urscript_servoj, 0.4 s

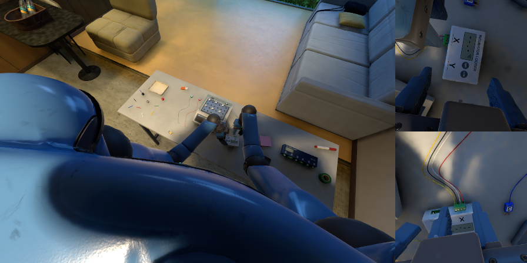R joints -14 25 62 0 -94 3, 538 -102 62, -12 -2 -99, 18 -98 0, 34. L joints -22 7 84 24 -77 -61, 472 -35 71, 8 -46 -88, -98 -18 0, 86. Torso joints 790. Base. Camera 87 21 894, 39 15 -91, 36 -93 0
servoj([-0.2402, 0.4319, 1.0752, 0.0080, -1.6331, 0.0568]) # right
rq_move(164) # right
servoj([-0.3763, 0.1284, 1.4597, 0.4231, -1.3360, -1.0566]) # left
rq_move(22) # left
set_torso([0.790])
set_base([0.000, 0.000, 0.0000])

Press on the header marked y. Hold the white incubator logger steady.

servoj([-0.2399, 0.4331, 1.0706, 0.0082, -1.6279, 0.0574]) # right
servoj([-0.3766, 0.1274, 1.4510, 0.4234, -1.3255, -1.0581]) # left
set_base([0.000, 0.000, -0.0002])
